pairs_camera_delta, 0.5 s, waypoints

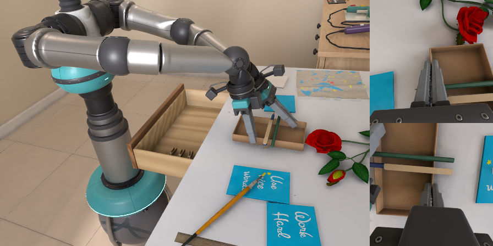R 189 41 791, 31 83 46, -38 55 -74, 2. L 314 -2 833, 72 68 14, -38 55 -74, 2. Camera 642, -12 -82 -55

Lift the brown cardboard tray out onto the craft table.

R: position x=+1 y=+2 z=+1 rotation rx=+0.3 ry=+0.2 rz=-0.4 grip=+16 | L: position x=+0 y=+3 z=+1 rotation rx=+0.0 ry=+0.1 rz=+0.0 grip=+16
